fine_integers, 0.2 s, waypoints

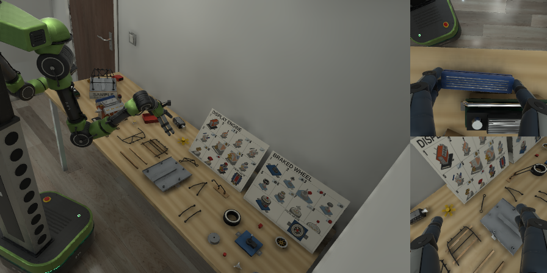R 401 -605 261, 30 -57 -77, -88 -47 0, 126, tips 0 -75 146, 12 74 147, -12 74 147. L 562 288 45, -15 8 -99, 43 90 1, 121, tips 0 68 146, 12 -70 147, -12 -70 146. Base. Camera -744 -1130 1153, 77 22 -60, 38 -91 16
40117,-60519,26054,22832,-13720,8328,12610,0,-7488,14557,1151,7367,14672,-1152,7367,14672,56204,28774,4461,-6563,-29010,-683,12081,0,6802,14585,1152,-6981,14694,-1151,-6997,14629,0,0,0

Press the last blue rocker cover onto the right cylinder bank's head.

40111,-60527,26049,22835,-13723,8327,12610,0,-7483,14560,1151,7360,14675,-1152,7360,14675,56199,28685,5824,-6567,-28988,-683,10599,0,4941,14934,1151,-5413,15088,-1151,-5164,15031,-2,7,2
